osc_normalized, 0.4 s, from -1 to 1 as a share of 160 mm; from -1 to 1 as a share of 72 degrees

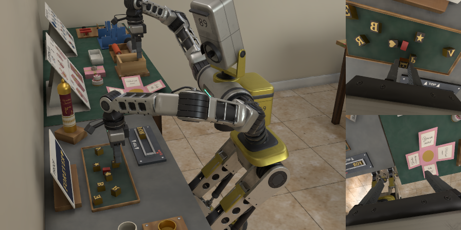R 319 -340 266, 0 0 -100, 0 -100 0, 110. L 489 146 63, 0 0 -100, 1 -100 0, 24. Base. Camera 590 1306 823, -22 -86 -46, -97 26 -2

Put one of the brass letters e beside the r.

[0.000, 0.000, 0.000, 0.000, 0.000, 0.000, -1.00, -0.268, -0.351, 0.167, 0.003, -0.001, -0.468, 1.00, 0.000, 0.000, 0.000]
